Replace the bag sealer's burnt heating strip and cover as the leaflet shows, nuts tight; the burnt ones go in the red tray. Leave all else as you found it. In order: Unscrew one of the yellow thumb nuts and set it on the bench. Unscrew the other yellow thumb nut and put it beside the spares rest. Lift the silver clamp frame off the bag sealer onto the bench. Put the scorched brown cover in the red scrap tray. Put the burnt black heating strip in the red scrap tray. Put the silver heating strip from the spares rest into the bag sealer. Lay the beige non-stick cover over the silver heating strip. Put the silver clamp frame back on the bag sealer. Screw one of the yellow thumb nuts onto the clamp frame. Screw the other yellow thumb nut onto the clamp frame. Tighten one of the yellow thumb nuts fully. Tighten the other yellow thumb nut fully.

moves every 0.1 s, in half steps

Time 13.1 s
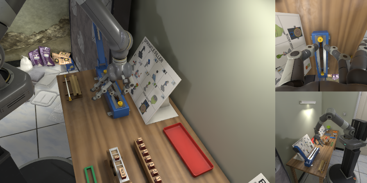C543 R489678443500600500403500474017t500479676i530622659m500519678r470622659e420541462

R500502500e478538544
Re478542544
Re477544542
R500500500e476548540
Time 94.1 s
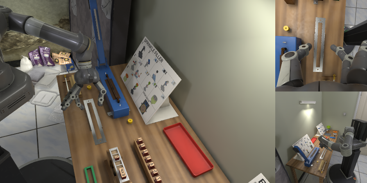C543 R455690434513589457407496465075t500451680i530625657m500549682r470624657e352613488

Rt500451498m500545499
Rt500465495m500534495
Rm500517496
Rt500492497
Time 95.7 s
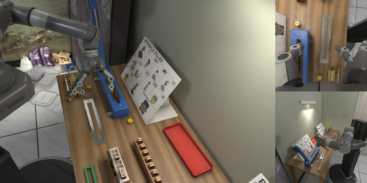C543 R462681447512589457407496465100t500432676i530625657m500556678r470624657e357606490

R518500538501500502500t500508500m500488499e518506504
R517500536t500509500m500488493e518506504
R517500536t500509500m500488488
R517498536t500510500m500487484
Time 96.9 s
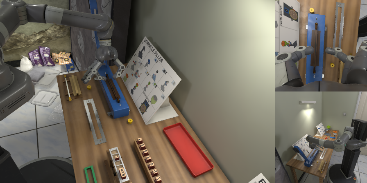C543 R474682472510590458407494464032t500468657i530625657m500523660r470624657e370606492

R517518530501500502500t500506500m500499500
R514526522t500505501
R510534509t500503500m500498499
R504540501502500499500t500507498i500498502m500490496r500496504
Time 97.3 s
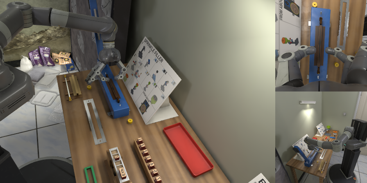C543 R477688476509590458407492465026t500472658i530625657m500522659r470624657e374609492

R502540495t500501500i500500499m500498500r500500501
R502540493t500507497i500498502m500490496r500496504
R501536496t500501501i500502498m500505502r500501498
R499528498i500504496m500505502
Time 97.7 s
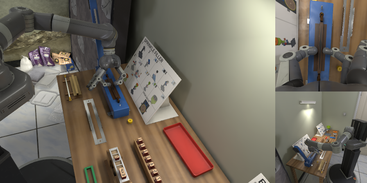C543 R477697475509590458407493465016t500477657i530622659m500517658r470621660e375615492

R500516500i500503497r500504497
Rt500499501i500503497
Ri500504496
Rr500502498
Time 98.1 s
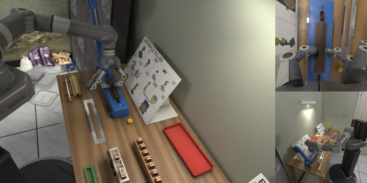C543 R477698475509590458407493464022t500476658i530622660m500522660r470624657e375616492

Rt500505500i500503497m500496500
Rm500495500
Rt500505500
Rt500504500m500495500
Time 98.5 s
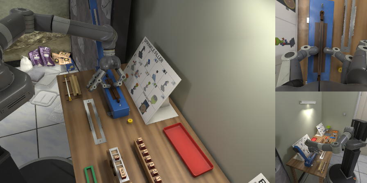C543 R477698475509590458407493464014t500481658i530621660m500517660r470625657e375616492

Rt500503500m500495500
Rt500503500m500495500
Rt500503500m500495500
Rt500504500m500495500
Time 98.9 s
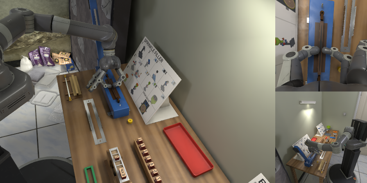C543 R477698475509590458407493464005t500483658i530621660m500512660r470625657e375616492

Rt500504500m500495500
Rt500500499m500499499
Rt500502498i500502498m500495497r500497502
Rt500505496i500499501m500491494r500493506
Rt500507496i500495504m500488493r500493506
Ri500493506r500492506
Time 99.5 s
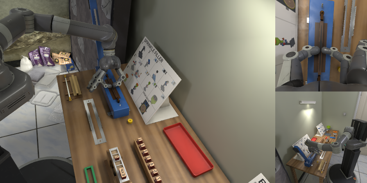C543 R477698475509590458407493465004t500484658i530619662m500511660r470620661e375616492

R500498500i500492506r500492506
R500492500i500493505r500492506
R500484500i500495504r500492505
R500472500r500492505
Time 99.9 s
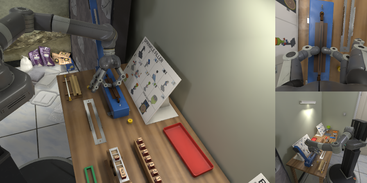C543 R477696475509590458407493464004t500484658i530608670m500511660r470611668e375615492

R500462500r500492505
R500458500t500508495r500492505
R500460500i500499500r500492505e496484501
R500476500e498494501
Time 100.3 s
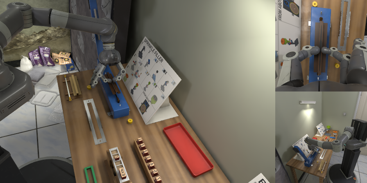C543 R477688475509591459407493464004t500484658i530608670m500511660r470601674e374610492

Ri500498501r500496502e500500500
Ri500495503
Ri500494504
R501498497i500495503r500498500
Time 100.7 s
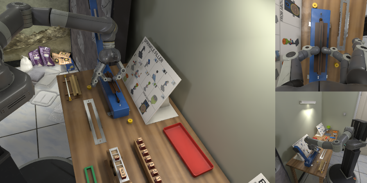C543 R477687475509590458407493464004t500484658i530604673m500511660r470597676e374610492

R502486495
R507476485
R519480459
R533488433
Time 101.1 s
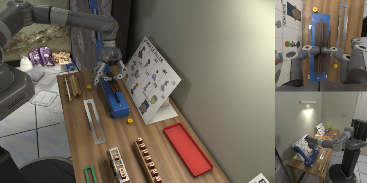C543 R479683471509590458407493464004t500484658i530601674m500511660r470595676e376607493

R543494414499498503500
R546496405
R547496400
R549494399500498500500
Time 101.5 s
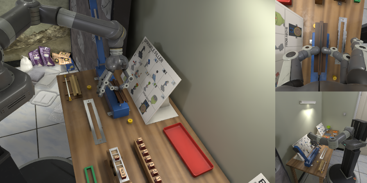C543 R489682450508590458407491464004t500484658i530601674m500511660r470595676e387605493

R549494399499498503500
R549494399
R552496403
R555496406498498501500
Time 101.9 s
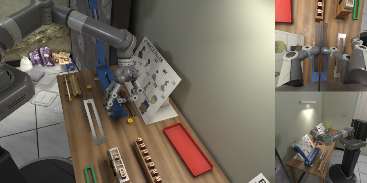C543 R500681428507590458408490463004t500484658i530601674m500511660r470595676e404603490

R560498408e585504476
R566502412500498500500
R574504418500498500500
R582504426498498501500
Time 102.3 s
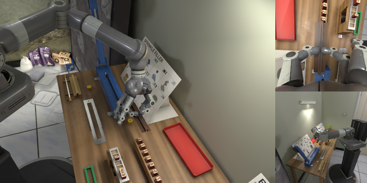C543 R514681408506590458408488462004t500484658i530601674m500511660r470595676e424603483

R587508435
R595512444500498500500e591522440
R601514455500498500500
R603518463
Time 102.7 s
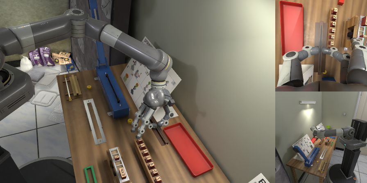C543 R535684394504590457409486461004t500484658i530601674m500511660r470595676e445606469

R604518471499498498500
R604518475500498500500
R596520478
R586522479
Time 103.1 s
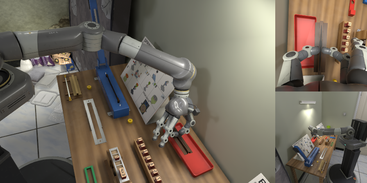C543 R557688387503590456409484461004t500484658i530601674m500511660r470595676e462611448

R571534485501496497500
R552552492
R531560497
R513550502
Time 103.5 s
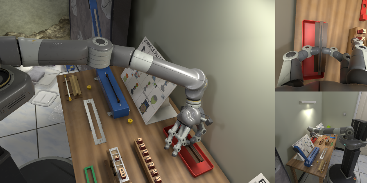C543 R568698384503590456410484460004t500484658i530601674m500511660r470595676e470617430

R503532503
R499514504
hold
hold
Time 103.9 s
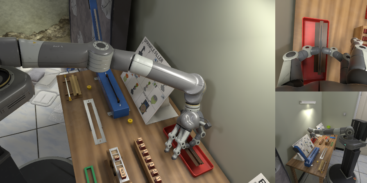C543 R569702384504590457410485460004t500484658i530601674m500511660r470595676e470619429

hold
R500512500
R499524498
R497534497
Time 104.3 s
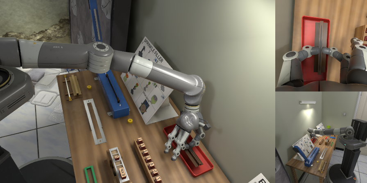C543 R568705384504590457410485459004t500484658i530601674m500511660r470595676e470621428

R499536498
R500532500
R499524498
R500512500
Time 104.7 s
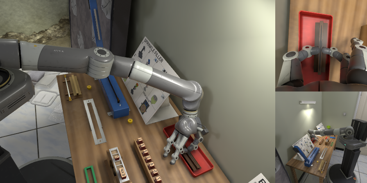C543 R568712384504590457410485460004t500484658i530601674m500511660r470595676e470624425

hold
hold
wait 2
Rt500506497m500491495r500499501
Rt500502499m500497499r500499500
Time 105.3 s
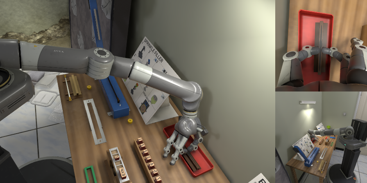C543 R568712384504590457410485459004t500484658i530601674m500511660r470595676e470624425

R500498500t500499500m500501500r500500499
Rt500498500m500502500r500501500
Rt500496500m500504500r500501500
Rt500493500i500507496m500508500r500509496
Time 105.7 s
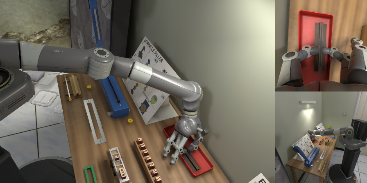C543 R568712384504590457410485459008t500482658i530601674m500513660r470596676e470624425

Rt500495500i500513491r500518490
Ri500518488r500520488
Ri500516488r500519487
Rt500500499i500512491r500513490
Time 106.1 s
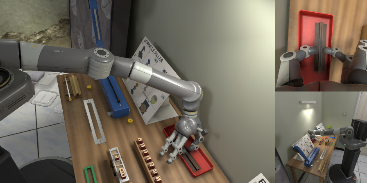C543 R568712384504590457410485459018t500478658i530619662m500519660r470617663e470624425

Rr500509493
R500498500i500505496r500505496
R500494500
R498482501r500501499e498498513
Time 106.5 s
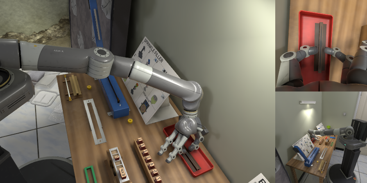C543 R568711384504590457410485459018t500478657i530623658m500519660r470624658e470624425

R498466501i500501499
R494444502i500502498
R487428500
R466434500
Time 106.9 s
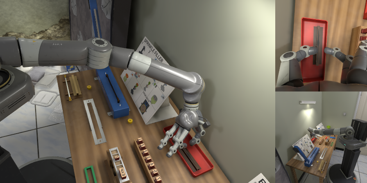C543 R566698384505590457410486459018t500478657i530623659m500519660r470624657e469618433

R446446498i500503497
R436454500e458472579
R432458499e457478571
R437466497
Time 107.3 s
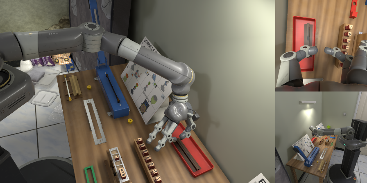C543 R552688384506590457410486459018t500478657i530623659m500519660r470625657e460611451

R453476500
R470488500
R489494498
hold
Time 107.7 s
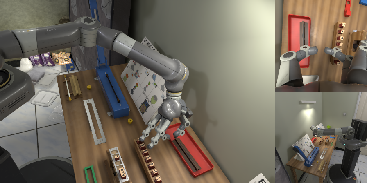C543 R547686384505590457410486459018t500478657i530622659m500519660r470625657e456608457

hold
hold
Rt500499502m500502501
Rt500488512m500514511
Rt500466521m500538520
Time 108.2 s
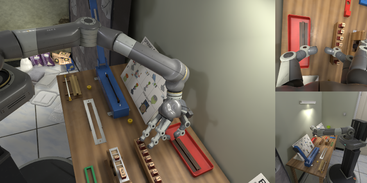C543 R547686384505590457410485459023t500476660i530622659m500522663r470625657e456608456

Rt500441518m500560517
Rt500444509m500556507
Rt500458500m500536499
Rt500478496m500517497
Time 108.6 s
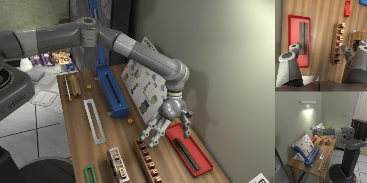C543 R547686384504590457410485459144t500418679i530622659m500584680r470625657e456608456

Rt500490497
hold
R494498502t500504499i500502498m500493500
R480496509499500498500t500510499m500488500
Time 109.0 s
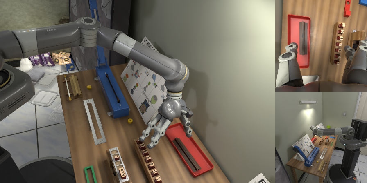C543 R547686384504590457410485459152t500410676i530622659m500589678r470625657e456608457

R462492518501502496500t500511500m500489500
R440486528502502495500t500510499m500490499
R424484536502504495500t500508500m500489500
R412482545502504493500t500507500m500489500e417482570
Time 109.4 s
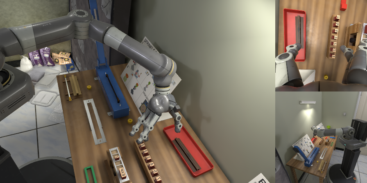C543 R535683390508591458409490461128t500422676i530621660m500574678r470625657e445604468

R406482553504504492500t500506500m500488500e411486571
R407484561505504496500t500506500m500489500
R411484566506504498500t500507500m500489500
R418488572506504500500t500508500m500488500
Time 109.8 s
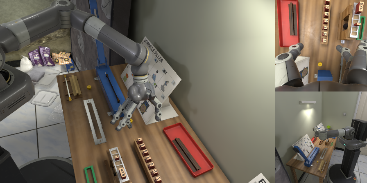C543 R515680403512591461407496462108t500429676i530621660m500561678r470625657e424600483

R423490581506504500500t500508500m500488500
R429492587507504502500t500509500m500488500
R438496593510502503500t500509500m500488500e419488523
R445498596510502505500t500509500m500488500
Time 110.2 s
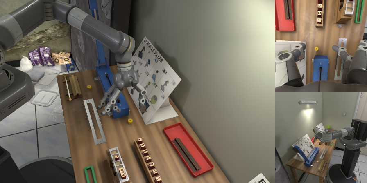C543 R499678422512593466407499464085t500438677i530621660m500547678r470625657e404597490

R451500599511502507500t500509500m500488500
R456500603512500509500t500509500m500488500
R459500604512500509500t500509500m500488500
R461502603512500509500t500511500m500487500
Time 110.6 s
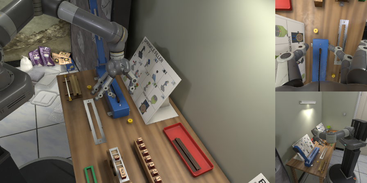C543 R489678445508596474406498465062t500448677i530621660m500533678r470625657e391593492

R459502604511500507500t500511500m500487500
R461502603511500507500t500512499m500494499
R461502603511500507500t500513499m500494499
R461500603512500509500t500513500m500497500e468492499
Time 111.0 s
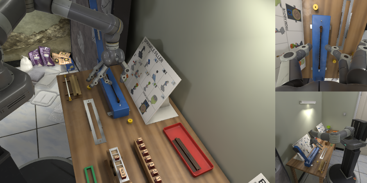C543 R481678468504598481407497465039t500460676i530621660m500522678r470625657e382590492

R458502602513500508500t500512500
R459502600513500506500t500512500
R462514595511500507500t500502500m500498500
R469538579508500505500t500503499i500502498m500493498r500498502
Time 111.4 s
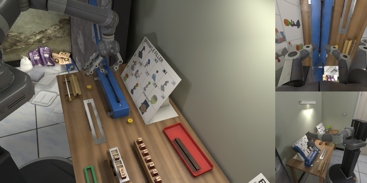C543 R472680491499599490407496465024t500472676i530621660m500520678r470625657e376589492

R478558557508500504500t500505500i500503497m500500499r500501500
R490564525m500501500
R497558503
R501544497t500501499m500499500r500499501
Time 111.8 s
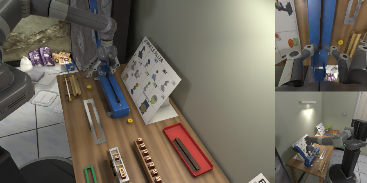C543 R469692498497600493407495465019t500476676i530621661m500519678r470625657e376597493

R501528497t500502500i500505496m500501501r500500499
R501512497m500501500
hold
Ri500501499r500505496
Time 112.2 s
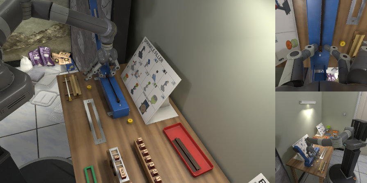C543 R469696498498600493407496464018t500478676i530625657m500519678r470620661e376599493

Rr500505496
Rt500504500m500496500
hold
Rt500504500m500496500
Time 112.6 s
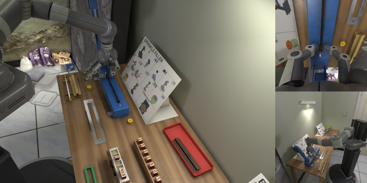C543 R469696498498600494407496464014t500480676i530625657m500517678r470625657e376599493

Rt500504500m500496500
Rt500504500m500496500
Rt500504500m500496500
Rt500504500m500495500
